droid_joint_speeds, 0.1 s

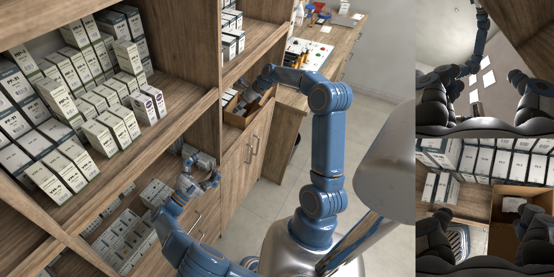R joints 52 12 1 86 20 48 33, 412 -582 193, 56 0 -83, -12 -99 -9, 98, tips 0 -61 116, 15 60 118, -15 60 118. L joints -7 54 9 90 79 94 92, 433 -132 258, -40 -84 37, 76 -7 65, 70, tips 0 47 116, 15 -46 118, -15 -46 118. Torso joints 154. Camera 231 316 948, 25 -62 -74, -94 -33 -5

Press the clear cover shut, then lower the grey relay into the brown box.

[0.00, -0.31, 0.05, 0.38, 0.22, -0.04, -0.13, 0.14, 0.000, 0.000, 0.000, 0.000, 0.000, 0.000, 0.000, 0.000, 0.000, 0.00, 0.00, 0.00, 0.00, 0.00, 0.00, 0.00, 0.39, 0.000, 0.000, 0.000, 0.000, 0.000, 0.000, 0.000, 0.000, 0.000, 0.000]
